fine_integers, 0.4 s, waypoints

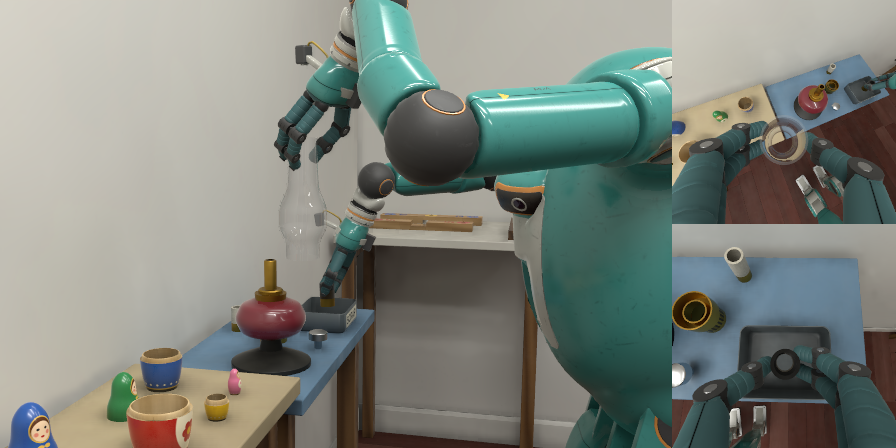R 483 -340 79, 41 -3 -91, -6 -100 1, 20, tips 0 -19 145, 12 18 146, -12 18 147. L 460 116 371, 45 -29 -84, -54 -84 0, 34, tips 0 26 145, 12 -24 146, -12 -26 146. Base. Camera 286 1242 441, 11 -98 -15, -99 -11 0
48340,-33994,7885,30492,-840,6501,2036,0,-1916,14491,1152,1813,14625,-1151,1847,14684,45981,11596,37111,27550,-7998,8058,3443,0,2642,14513,1152,-2445,14642,-1151,-2578,14650,0,0,0

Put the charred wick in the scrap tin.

48345,-33951,4842,30512,-711,6511,582,0,284,13590,1152,13,13925,-1152,-153,13883,45962,11596,37168,27548,-7998,8066,1962,0,725,13901,1151,-975,14173,-1151,-1000,14186,0,-14,1
